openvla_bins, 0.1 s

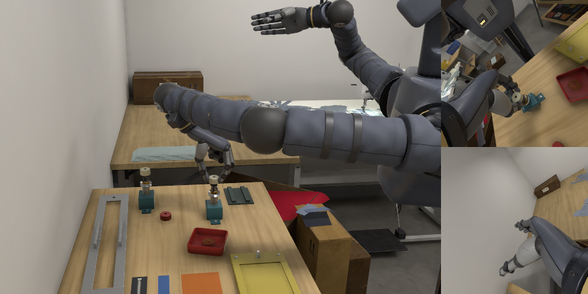R 116 -367 1299, -97 22 -14, -20 -29 94, 96, tips 15 -12 123, 21 106 124, 4 106 125, -13 107 122, -28 104 102. L -16 73 1109, 0 94 34, -100 1 -3, 17, tips 16 -29 124, 24 -62 125, 7 -62 125, -10 -43 56, -22 -42 51. Base. Camera 545, 1 -94 -33

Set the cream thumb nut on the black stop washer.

128 128 128 128 128 128 255 128 128 128 128 128 128 128 128 128 128 128 128 128 128 128 128 128 128 128 125 127 10 128 135 130 129 124 129 128 125 129 128 128 128 128 128 128 128 128 128
